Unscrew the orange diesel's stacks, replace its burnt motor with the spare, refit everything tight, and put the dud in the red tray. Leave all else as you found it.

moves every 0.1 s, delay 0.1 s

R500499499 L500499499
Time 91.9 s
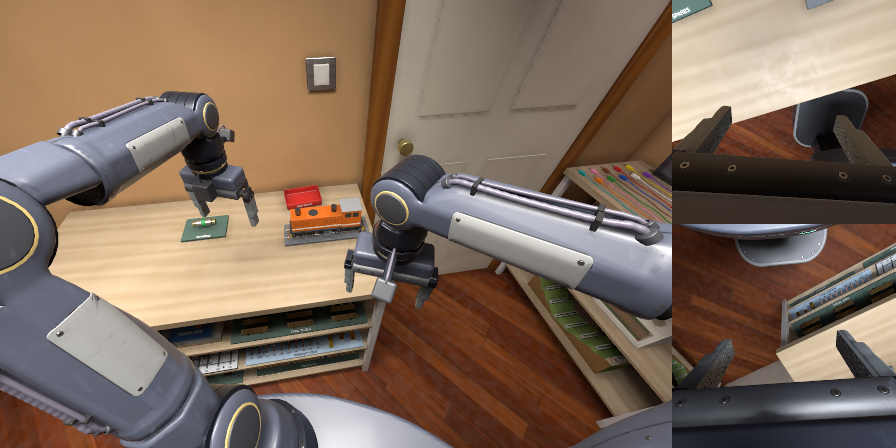C546 R520609314500600500403500524110e578538263 L440608359500600500597500476110e429538283

B502500504
R501500499 B505501514
B511502528
B516502541
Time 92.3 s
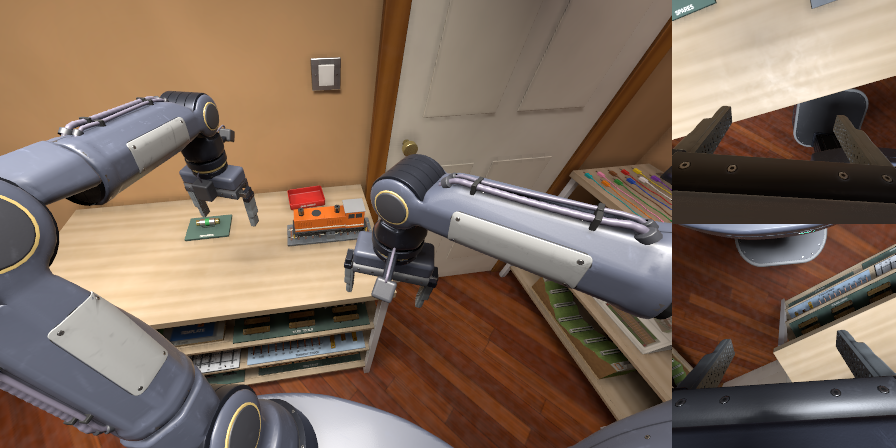C546 R520609314500600500403500524110e578538264 L440608360500600500597500476110e429538283

B521503553
B525504563
B528505571
B529506575
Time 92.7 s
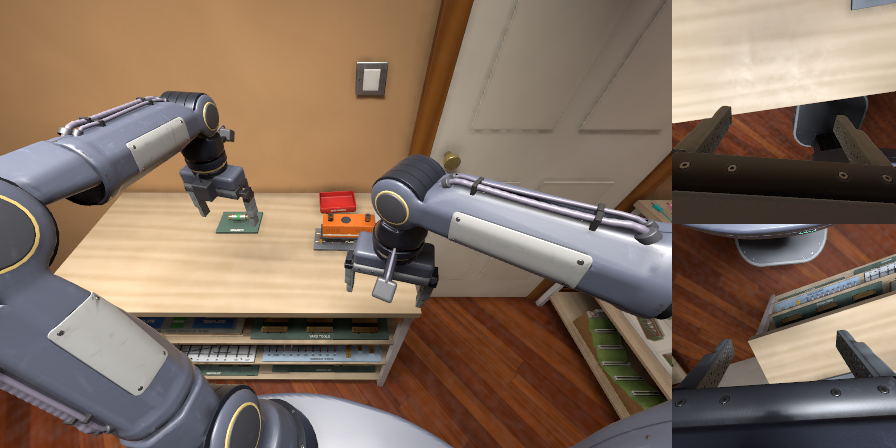C546 R520609314500600500403500524110e578538263 L440608360500600500597500476110e429538283

B530506577
B529505575
R500499498 B527505571
B525505565
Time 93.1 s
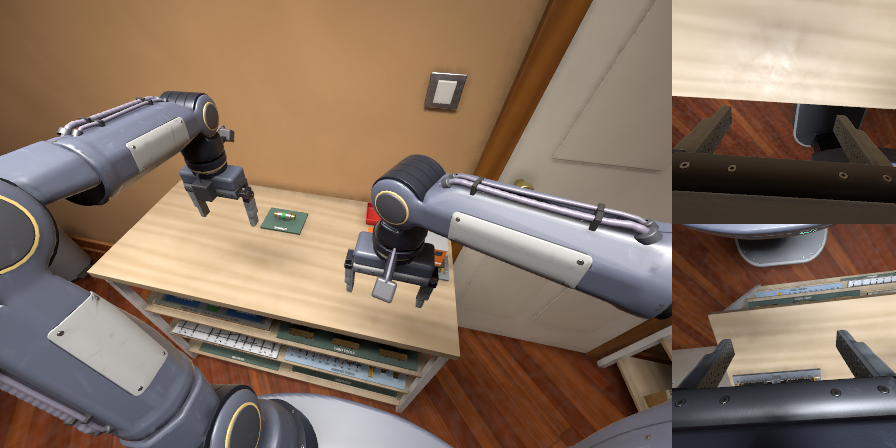C546 R520609314500600500403500524110e578538263 L439608359500600500597500476110e429538282

B522504556
B517502543
B512501531
B506501517
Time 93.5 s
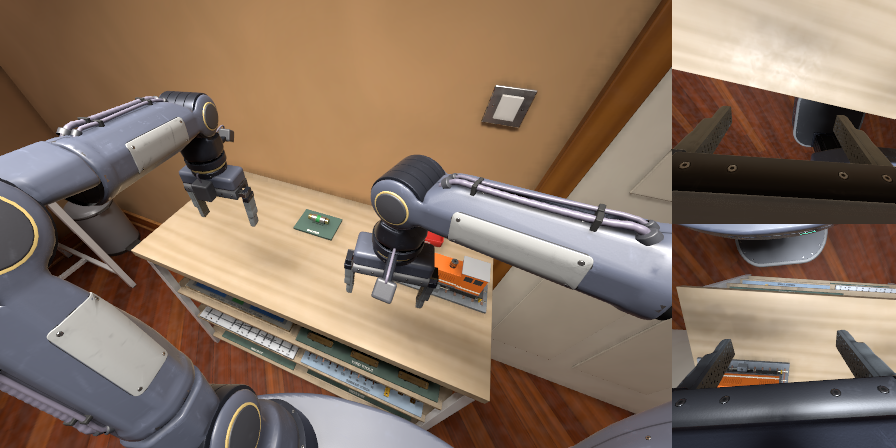C546 R520609313500600500403500524110e578538263 L440608359500600500597500476110e429538282

L501499498
hold
hold
hold
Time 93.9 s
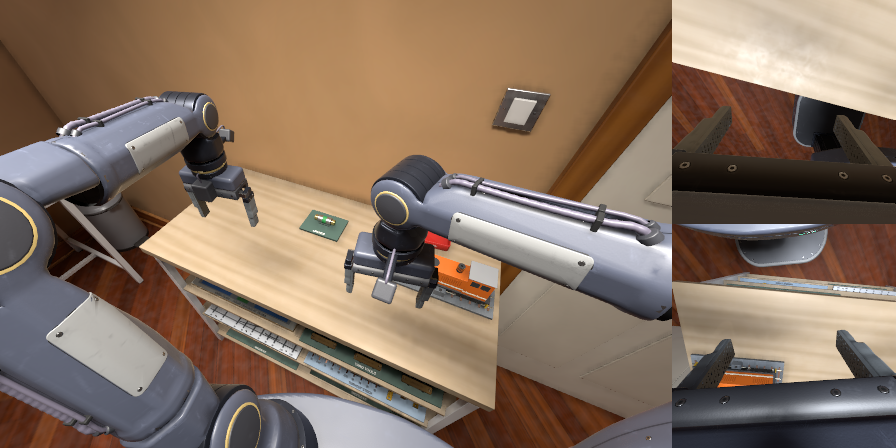C546 R520609314500600500403500524110e578538263 L440608359500600500597500476110e429538283

hold
hold
hold
R512502504500496500474
R524506510500490500500
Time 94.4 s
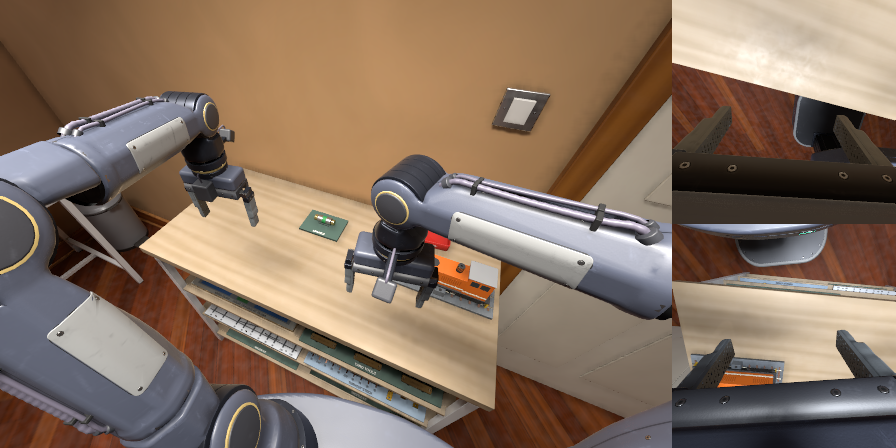C546 R520609314500600500403500523110e579538263 L440608359500600500597500476110e429538283

R537509515500483500500
R545511519500478500500
R549512521501474500500
R550513522501470500500
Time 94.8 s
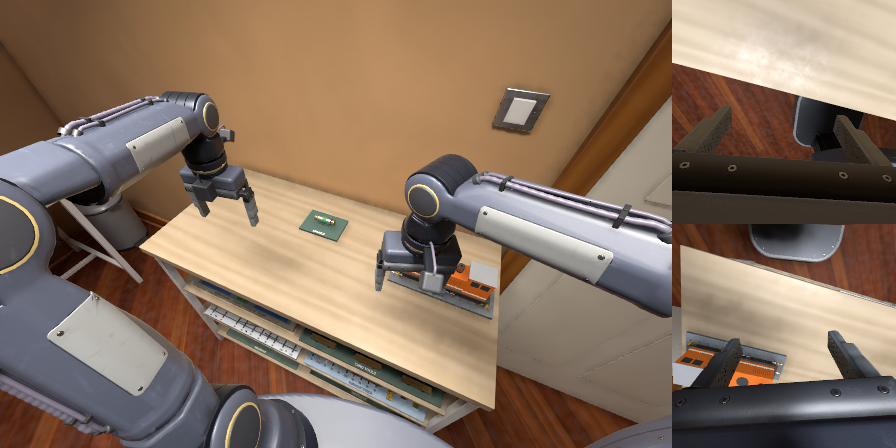C546 R536614321500600500400500498084e584540261 L440608359500600500597500476110e429538283

R550513522501467500500
R550513522500466499500
R549513521500467499500
R549513521500468500500
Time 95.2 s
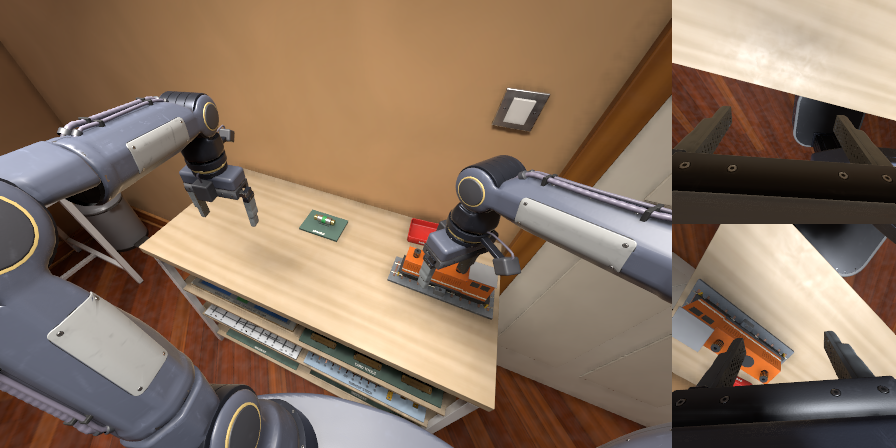C546 R557619331500600500412500452084e590543263 L440608359500600500597500476110e429538283

R548513521501469500500
R549513521501470499500e520516513
R545513520500474499500
R541513518500479500500
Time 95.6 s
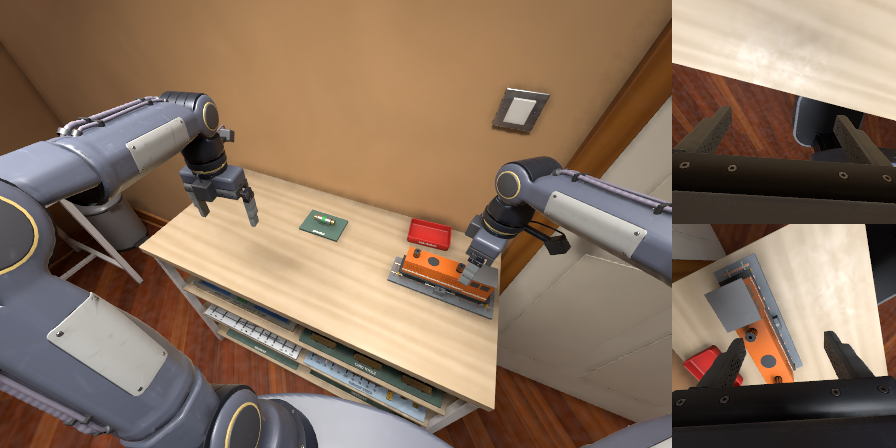C546 R578625340500600500441500419084e598550268 L440608359500600500597500476110e429538283

R530511513501485500500
R521509508501490499500
R509504504
R503501501
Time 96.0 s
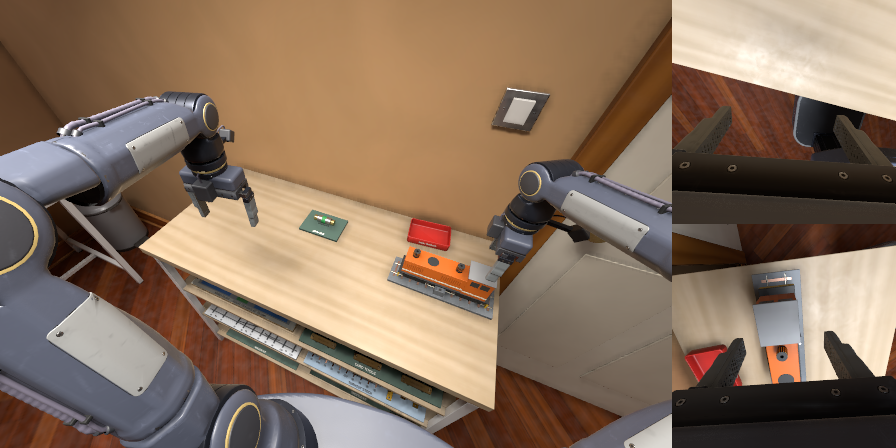C546 R589630346500600500458500409084e602553270 L440608359500600500597500476110e429538282

R500499499500500500500
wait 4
R499499499
R499498498
hold
